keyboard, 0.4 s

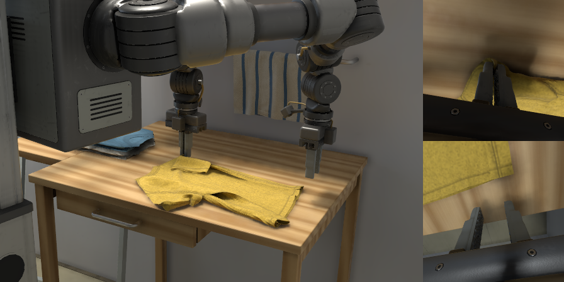R 257 453 1194, 0 100 0, 47 0 88, 31. L -61 492 1416, 0 100 0, 83 0 -56, 5. Base. Camera 524, 1 31 95, 100 -3 0

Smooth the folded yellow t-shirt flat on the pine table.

L> r1 z10
